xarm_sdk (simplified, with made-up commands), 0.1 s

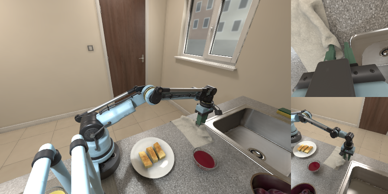R 585 -29 942, 1 0 -100, 100 -2 1, 26. Camera 40 -358 1404, 39 79 -47, 90 -44 0
arm.set_servo_cartesian([585.0, -29.3, 941.9, 179.2, 0.2, 89.0])
arm.set_gripper_position(239)

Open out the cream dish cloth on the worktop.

arm.set_servo_cartesian([585.0, -29.3, 946.4, 178.9, 0.3, 89.0])
arm.set_gripper_position(246)
